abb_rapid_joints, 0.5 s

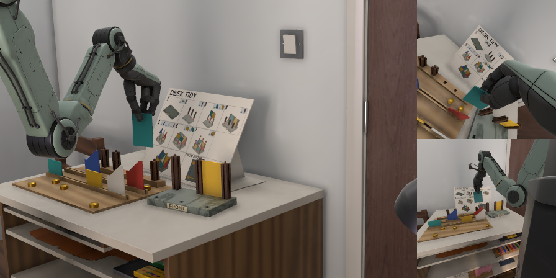R joints -60 18 117 -9 -98 10, 369 479 237, 2 1 -100, 69 72 2, 0, tips 19 46 148, 30 64 150, 8 65 149, -13 51 67. Torso joints 731. Base. Camera 451 -1491 581, 6 98 -21, 100 -6 -4
MoveAbsJ [-60.1,18.2,116.7,-8.7,-97.7,9.5], vmax, fine, tool0;
g_MoveTo 0.0;
Set_thumb [19.2,46.2,148.1];
Set_index [30.5,63.7,150.1];
Set_middle [7.6,64.7,149.0];
Set_ring [-13.3,50.9,67.3];
Set_torso [730.6];
Set_base [0.0,0.0,0.0];

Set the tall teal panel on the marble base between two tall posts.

MoveAbsJ [-44.3,20.1,115.6,2.6,-98.0,-4.3], vmax, fine, tool0;
Set_thumb [21.4,60.4,142.9];
Set_index [28.7,55.7,147.1];
Set_middle [8.1,59.7,146.3];
Set_ring [-13.3,50.9,67.2];
Set_base [-0.2,0.0,0.0];
